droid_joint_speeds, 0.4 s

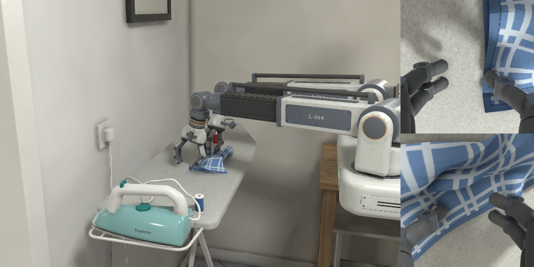R joints 15 87 139 22 -85 -88, 620 -226 909, 12 35 -93, 29 88 37, 49, tips 0 -33 145, 12 33 147, -12 33 147. L joints -24 87 200 -4 -74 17, 675 -91 905, 24 -3 -97, -96 13 -24, 43, tips 0 30 145, 12 -30 146, -12 -30 146. Torso joints 660. Camera 209 1355 1451, 27 -92 -28, -96 -28 0

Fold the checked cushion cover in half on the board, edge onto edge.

[0.00, 0.00, 0.000, 0.00, 0.00, 0.00, 0.57, 0.000, -0.003, 0.003, 0.000, 0.000, 0.000, 0.000, 0.000, 0.000, 0.07, 0.00, -0.008, 0.02, 0.00, -0.07, 0.62, 0.000, 0.000, 0.000, 0.000, 0.000, 0.000, 0.000, 0.000, 0.000, 0.000]
